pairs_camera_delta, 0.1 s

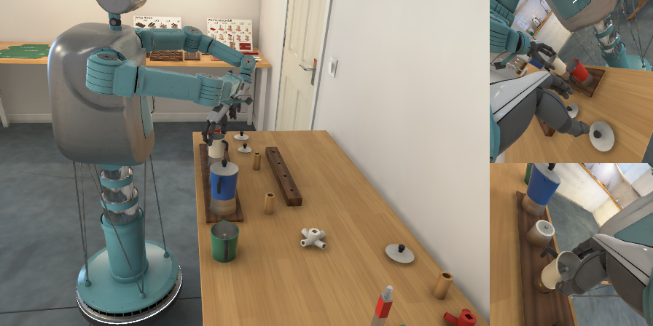R -110 -96 1431, -5 88 48, -61 35 -71, 60, tips 16 12 125, 21 90 128, 3 85 126. L -41 -227 1659, -5 88 47, 30 -44 85, 70, tips 16 -4 124, 21 -90 125, 4 -89 125. Base. Camera 1532, 5 -88 -48

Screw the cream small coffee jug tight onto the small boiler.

R: position x=-1 y=+5 z=+2 rotation rx=-1.0 ry=+16.7 rz=+9.1 grip=-15 thumb thumb_x=+1 thumb_y=+24 thumb_z=-4 index index_x=+0 index_y=-7 index_z=+1 middle middle_x=+1 middle_y=-15 middle_z=-2 | L: position x=+0 y=+0 z=+0 grip=+1 thumb thumb_x=+0 thumb_y=+0 thumb_z=+0 index index_x=+0 index_y=-1 index_z=+0 middle middle_x=+0 middle_y=-1 middle_z=+0 | base forward=+0 left=+0 turn_left=+0.0
